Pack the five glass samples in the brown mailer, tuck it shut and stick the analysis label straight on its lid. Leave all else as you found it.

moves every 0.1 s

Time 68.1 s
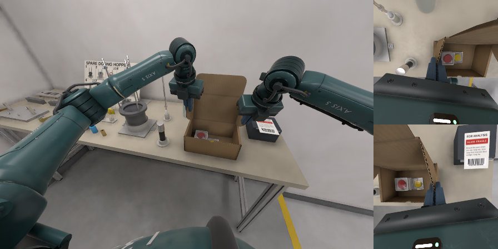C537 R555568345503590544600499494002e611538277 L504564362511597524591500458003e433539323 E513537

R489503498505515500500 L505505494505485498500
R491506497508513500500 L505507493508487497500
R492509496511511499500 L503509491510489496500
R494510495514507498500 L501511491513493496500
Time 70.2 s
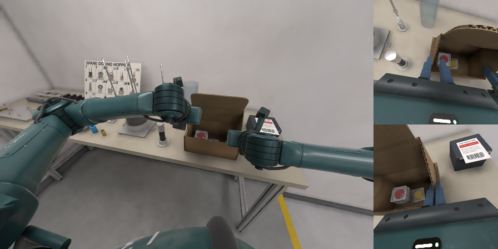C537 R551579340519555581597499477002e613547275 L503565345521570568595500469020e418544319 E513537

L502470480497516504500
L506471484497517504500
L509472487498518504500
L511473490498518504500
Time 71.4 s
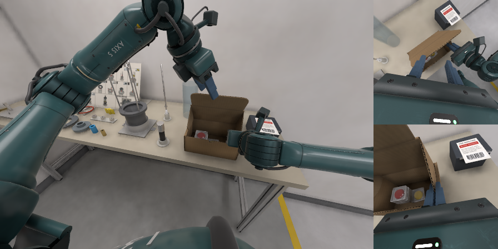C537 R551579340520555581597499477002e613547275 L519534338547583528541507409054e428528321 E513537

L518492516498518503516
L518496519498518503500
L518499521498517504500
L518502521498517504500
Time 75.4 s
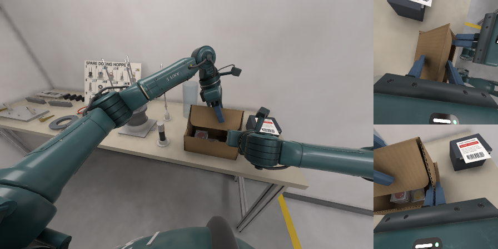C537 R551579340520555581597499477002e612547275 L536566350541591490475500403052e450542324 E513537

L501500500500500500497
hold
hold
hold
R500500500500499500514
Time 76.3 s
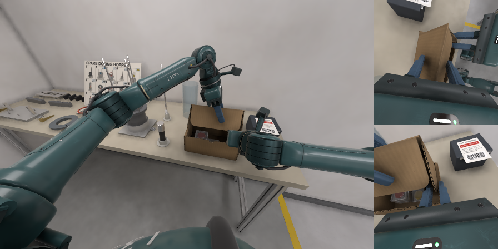C537 R551579340519555581598499478016e613547275 L536566350541591490475500403054e450542324 E513537

R498496489 L499505498504500499497
R496495482499501503500 L499508496509500498500
R497497478498502506500 L498512493513500497500
R500501481497503510500 L497514491515500497497
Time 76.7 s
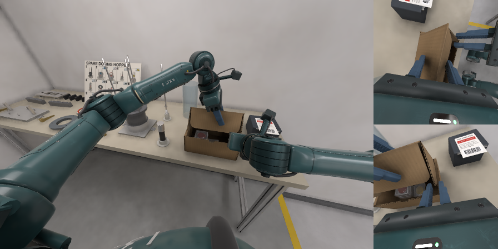C536 R550578333518557580597504476016e614548274 L536568348544590502475514404052e444544324 E513537

R504505488497504515500 L497516491517501496500
R509505495497504517500 L497517491517501496500
R514503501497504518500e520501473 L498518492517500496500
R519501505498504518509 L498515492509500498521
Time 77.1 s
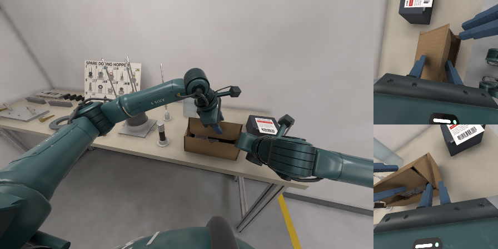C537 R553579330507564577591526469016e621550265 L535573345550582526477542412049e435549323 E513537

R522499508500504518500 L497510490496500501500
R522498509500504518516 L497505490486500504500
R522499509500504518500 L498502492482500505500
R522500508501504518515 L498502493481500505500
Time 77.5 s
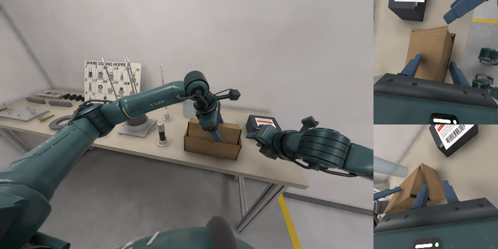C537 R563579333494564577578550464038e628550250 L534575341547587514476528407071e436549323 E513537

R520502506500504518500 L498503493482500505500
R519503506500504519511 L498507493484500505500
R519503506500504518500 L498514492487500504500
R519503506500504518500 L498519493491500502500
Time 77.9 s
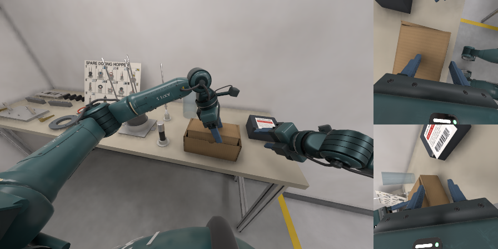C537 R572580336481560578559570460057e632551237 L533578338542591493475504403071e440550323 E513537

R519503506500504518500 L498519495495500501500
R520502506500504518500 L499515498
R520501507500504518500e503494485
R520502507500504518500
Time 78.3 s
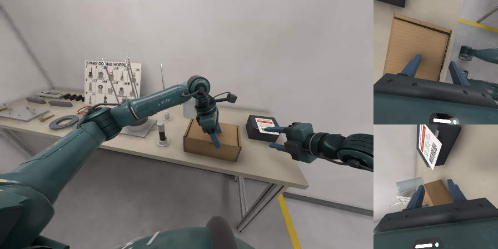C536 R581581339470553579534583457057e634549230 L533582337542590490475501403071e439553323 E513537

R520502507499504518500
R519503506499503518500
R520502507500504518500
R519502506499504517500
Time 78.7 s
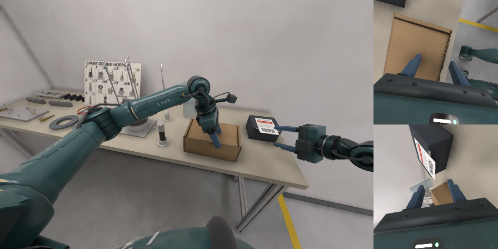C536 R589582341461544581507589455057e634549226 L533582337542590491475501403071e439553323 E513537

R516501506499503515500
R512501504500502511500
R508501503500502507500
R504500502500501504500
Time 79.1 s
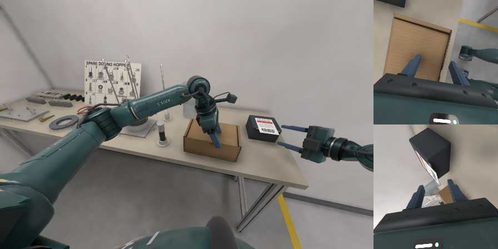C536 R595582343457537582490589455057e634551225 L533582337542590491475502403071e439553323 E513537

hold
hold
hold
hold
R497503506 L499496500
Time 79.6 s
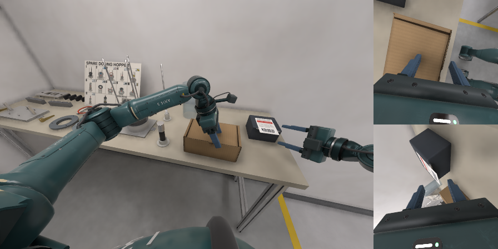C536 R595582343457537582489588455057e634551225 L533582337542590491475501403071e439553323 E513537

R493505512 L497486502498500501482
R491503516 L488476511499499498500
R492501517499500500500 L476474521499498495464
R492501515 L467479529498497493500
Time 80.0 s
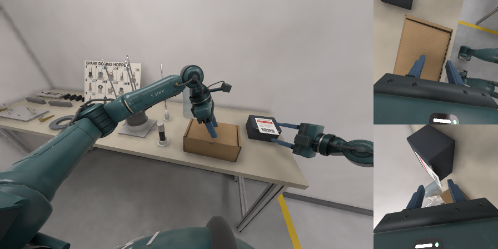C537 R592584349456537582489588454057e632554232 L529575340543590490476500403052e435550323 E513537

R493501512 L464484532498496492462
R496500507 L463487533498496492500
L466489530499497493471
L474492523499497495500
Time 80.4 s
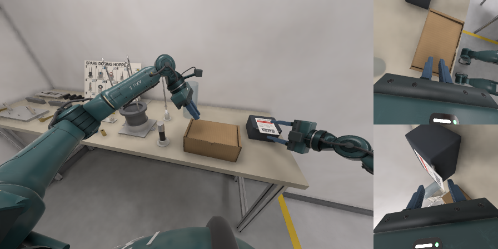C537 R590584353457538582489588454057e632554236 L511568356555583490482500402011e424550320 E513537

L483494515499498497500
L493497507
hold
L500500500
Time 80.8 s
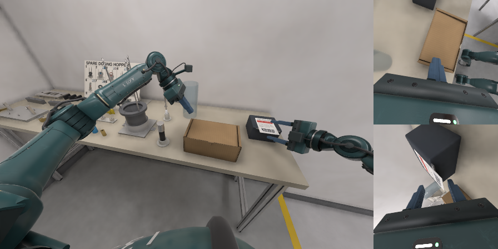C537 R590584353457538582489588454057e632554236 L507566360558581490483500401000e422550320 E513537

R500500500500500500460
R500500500500500500460
R500500500500500500460
R500500500500500500460
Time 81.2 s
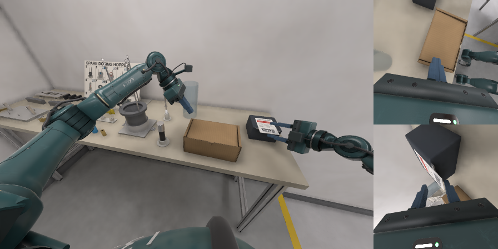C537 R590584353457538582489588454037e632554236 L507566360557581490483500401000e422549320 E513537

R500500500500500500463
hold
hold
hold
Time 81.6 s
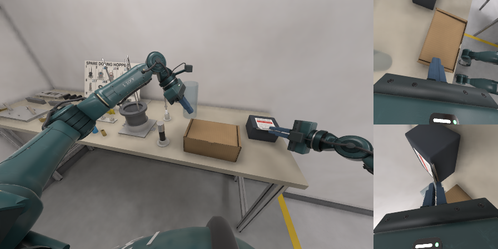C536 R589583352456538582489588454005e632554235 L507566360557581490483500401000e422550320 E513537

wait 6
L500501501
hold
hold
R502495505
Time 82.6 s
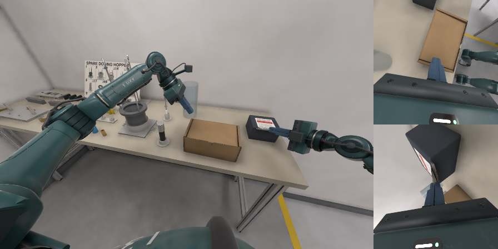C536 R590583352456538582489588454000e632554235 L507566360557581490483500401000e422550320 E513537

R502487507
R502478507
R500474504 L500500500
R496466500
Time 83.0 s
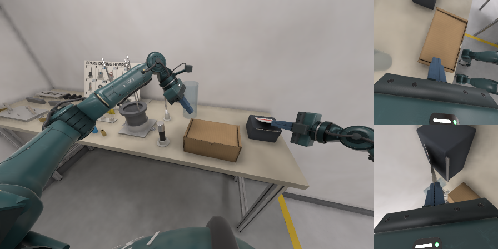C537 R590575355457538582489588454000e632551237 L506566360557581490483500401000e422550320 E513537

R489462497
R473472495
R457486494
R450495494
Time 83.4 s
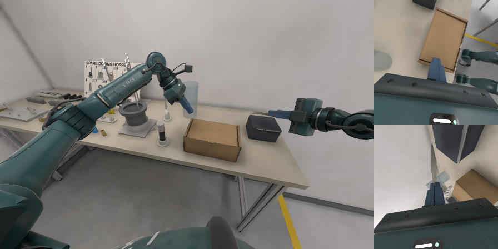C537 R579563353457538582489588454000e632547239 L507566360557581490483500401000e422550320 E513537

R448499494500499501500
R447500494e493506522
R447500494e489507528
R448500495
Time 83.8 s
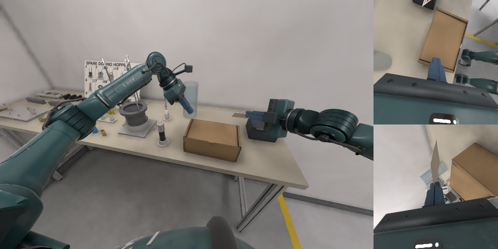C537 R555562350456537582489588454000e629549249 L507566360557581490483500401000e422550320 E513537

R449500495
R451500495
R456500495e475526530
R466501496e476529523
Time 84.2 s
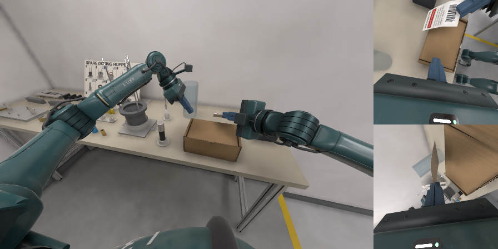C537 R536562349456537582489588454000e619558264 L507566360557581490483500401000e422549320 E513537

R479501497e482522514
R489500499e490511507
hold
R500500500
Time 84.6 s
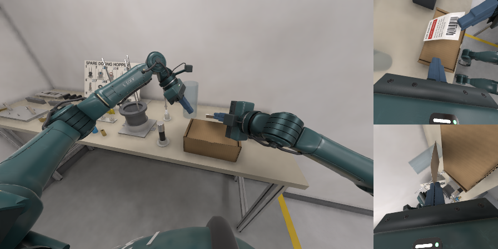C537 R528562348456537582489588454000e614564268 L507566360557581490483500401000e422549320 E513537

hold
hold
hold
R499504495500501500500e497510498 L508502500501501500500
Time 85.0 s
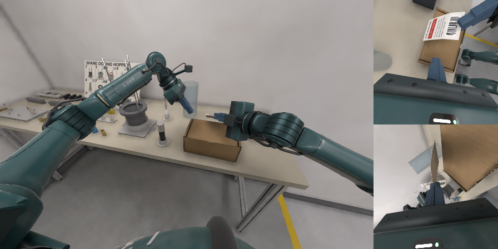C537 R528562348456537582489588454000e614564267 L507566360557581490483500401000e422550320 E513537

R499508490500502499500e494520496 L517505499501502501500
R499513489500502499500e494524493 L527508499502503503500
R498516491e493525491 L534510499502504503500
R498517491e493526489 L538510498502505503500
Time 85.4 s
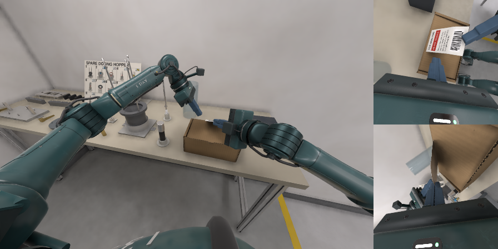C537 R527566344458537583489588454000e612574265 L516569360555583490480501402000e431549322 E513537

R498518491e493525488 L537511498503505504500
R498519492e495520487 L532513499503504503500
R498518494e495518487 L525515499502503502500
R498517496e493519488 L515516500
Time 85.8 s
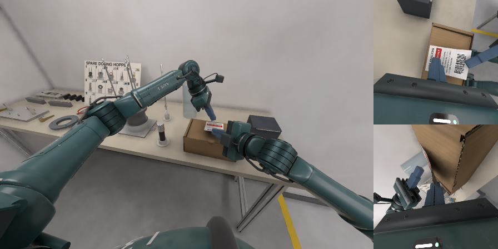C537 R526576340458537583489588454000e609583259 L532575359550586488472503404000e444549324 E513537

R500515498 L506516500
R500508499 L501515500
R500503500500501500514 L500512500
R500501500500501500508 L500507500
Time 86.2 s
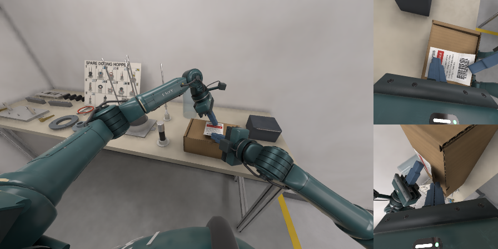C537 R526579339458537583488588455000e608587256 L534581358550586489472504404000e445551323 E513537

R500500500500500500500
L500503500500500501500
hold
hold
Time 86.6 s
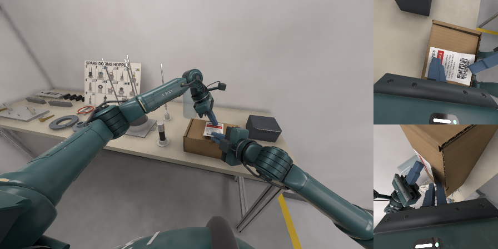C537 R526579339459537583488588455006e608587257 L534581359549586489472504404000e445551323 E513537

R504496492
R509493484500499499500
R514490481501496496500
R519489484503492491514 L500502500500500500528
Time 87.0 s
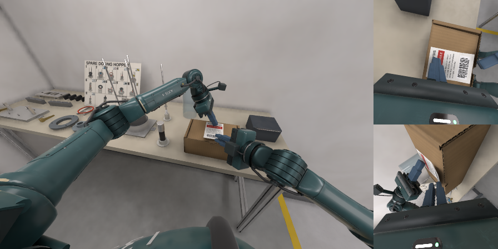C536 R530577334458538582492589455006e613584253 L534581359549586489472504404000e445551323 E513537

R521490487504489488500e531466483 L499498496
R521491489504488487518e529463483 L497493490
R521491490504488486500e525465482 L495492481
R521490490504488486508e521466481 L493496475
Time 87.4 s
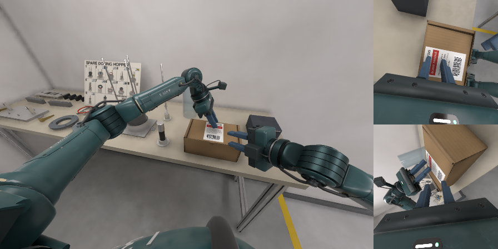C537 R539572328452542577517591461027e625569245 L532579354549586489472504404028e442551323 E513537

R520491491504488487500e517468480 L493502475499500500500
R520492491504488487507 L494505478
R521492491505488486500 L496508486
R521491491505488486508 L498510494
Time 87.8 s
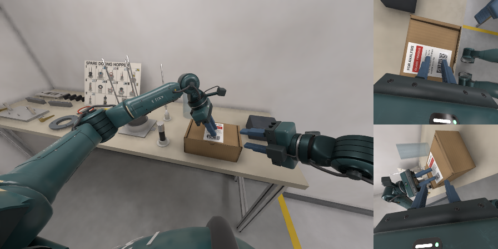C537 R548569324448548570542586473042e632556236 L530581345550586489472504404028e435555322 E513537

R521492491504488486500 L499507498
R521492491504488486506 L500504499
R521493491504488487500
R519493492504489488500
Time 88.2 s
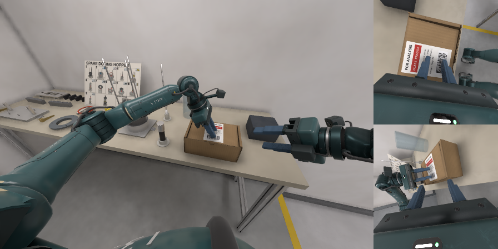C537 R558565320446555564563576487057e634549227 L530582345550586490472505404028e435555322 E513537

R514494494503492491500
R509496496502494494500
R505499498501497496500
hold
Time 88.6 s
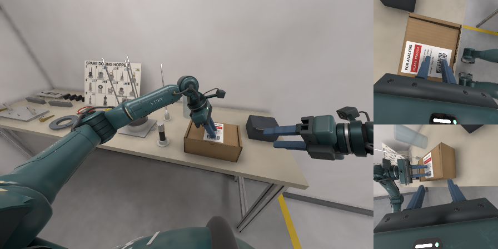C537 R562563318446559561572570496057e634547224 L529582345550586490472505404028e435555322 E513537

hold
hold
hold
L500496499499500501508
L499487498499500501524
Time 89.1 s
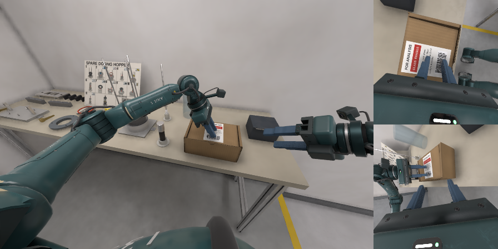C537 R562563318446559561572569496057e634547224 L529581344549586489472504404033e435555322 E513537

L493475497500498500500
L484470496500495499521
L471475494499491498500
L461482492498487498510
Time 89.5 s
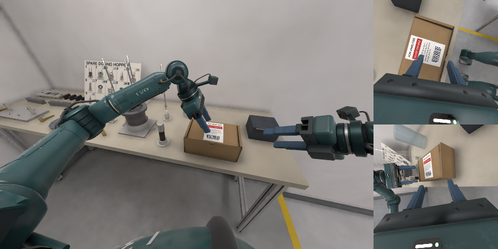C537 R562563318446559561572570496057e634547224 L520569342552585494483504402063e428551321 E513537

L457486491498485498500
L457487491498486497507
R500500500 L456488491498486497500
L456488491499486498505
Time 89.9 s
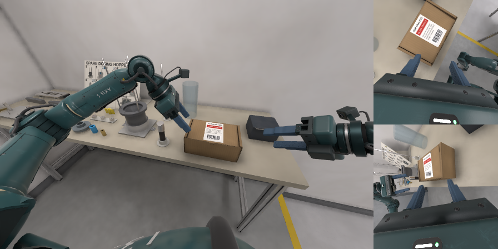C537 R562563318446559561572570496057e634547224 L500563339556583505506502400077e407550314 E513537

L459489492499486498500
L464490493498488498500
L473492495498491499500
L483495497499494499500
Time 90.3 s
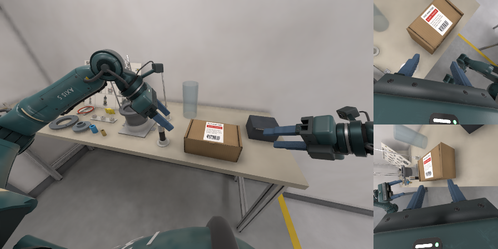C537 R562563318446559561572570496057e634547224 L486559336556582513522500403078e393548303 E513537

L492498499
hold
L500500500
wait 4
L500500499
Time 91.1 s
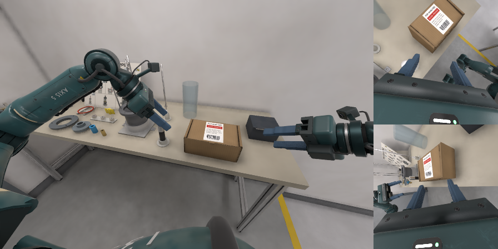C537 R562563318446559561572569496057e634547224 L484559336556582514523500403078e391547302 E513537

hold
hold
hold
hold
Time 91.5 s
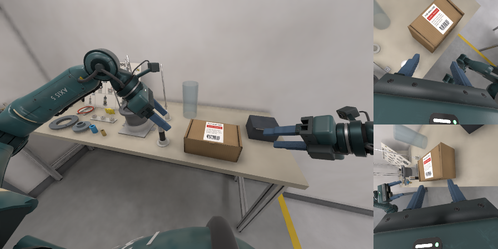C537 R562563318446559561572569496057e634547224 L484559336556582514523500403078e391547302 E513537

hold
hold
hold
hold
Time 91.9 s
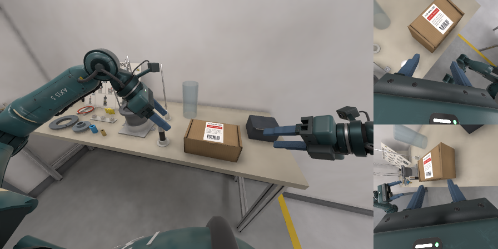C537 R562563318446559561572569496057e634547224 L484559336556582514523500403078e391547302 E513537

done
